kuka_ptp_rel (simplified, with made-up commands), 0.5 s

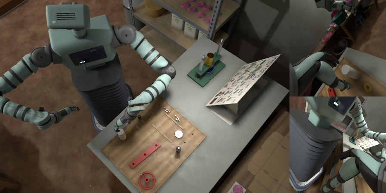R joints 61 80 -65 121 148 -77 -38, 312 -201 177, -27 0 -96, -25 97 7, 81, tips 13 -10 103, 18 89 104, 3 90 105. L joints 55 44 -42 104 100 -83 7, 475 75 165, -1 1 -100, -27 96 1, 60, tips 12 -3 105, 18 -75 105, 3 -75 106. Torso joints 247. Base. Camera 976 129 1447, -44 8 -89, 28 96 -6

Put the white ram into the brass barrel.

L: PTP_REL {A1 1.24, A2 -4.80, A3 -2.06, A4 -5.02, A5 -1.47, A6 0.83, A7 -3.72}
